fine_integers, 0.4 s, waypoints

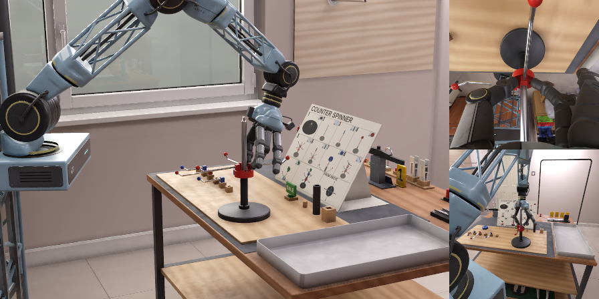R 667 159 175, -33 -19 -92, 38 -92 5, 24, tips 0 -25 176, 30 108 170, 0 23 178, -30 108 169. Base. Camera 564 -1870 702, 1 97 -24, 100 -1 -1
66702,15875,17511,29118,5637,-5606,2447,0,-2474,17565,3034,10753,16973,0,2302,17803,-3034,10809,16945,0,0,0

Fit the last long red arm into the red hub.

68284,17669,22619,28703,7602,-5593,2600,0,-2652,17558,3034,12446,15745,0,2339,17805,-3034,12470,15693,-3,0,0
